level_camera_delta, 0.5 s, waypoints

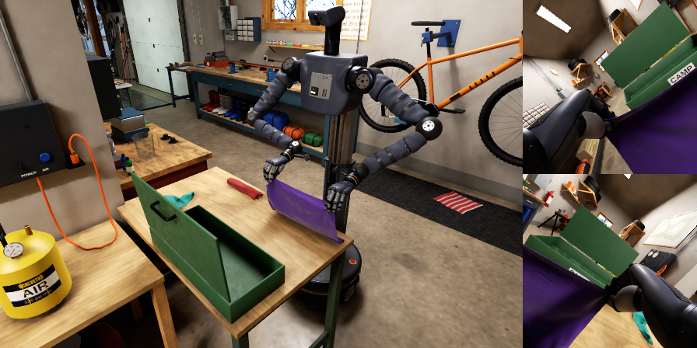R 27 726 1320, -40 82 -40, -58 -57 -58, 0, tips 15 43 125, 23 51 126, 4 50 125, -13 47 122, -28 49 109. L 257 726 1070, -39 82 -43, 62 57 54, 0, tips 15 -44 124, 23 -51 126, 6 -50 126, -13 -47 122, -28 -49 110. Base. Camera 926, -1 46 89, 100 2 0

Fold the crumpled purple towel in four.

R477523479504500496500t504532483i496481491m501491496r500501500l500501500 L477524479504500495500t504471485i496519491m499512493r500500500 B500500500
